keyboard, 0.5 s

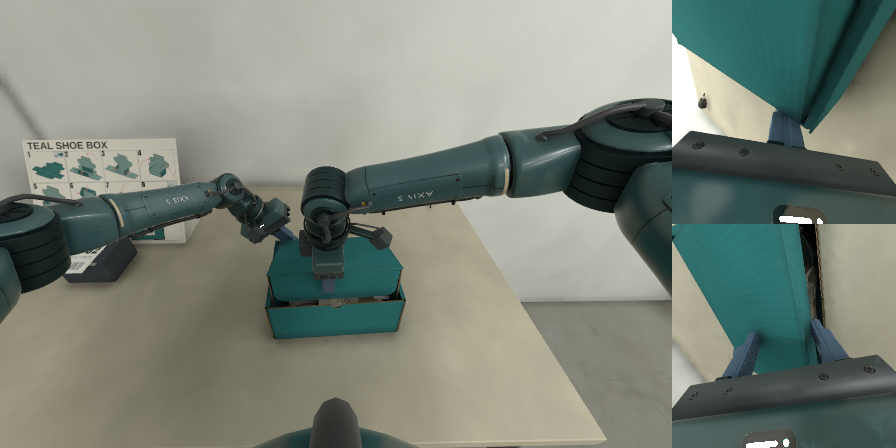R -16 397 355, -2 96 26, 5 26 -96, 67. L -106 464 506, 57 80 16, -81 59 -5, 0. Base. Head 0 39. Camera 561, 0 63 78, 100 0 0

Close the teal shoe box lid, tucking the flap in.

R> f10 s7 x1
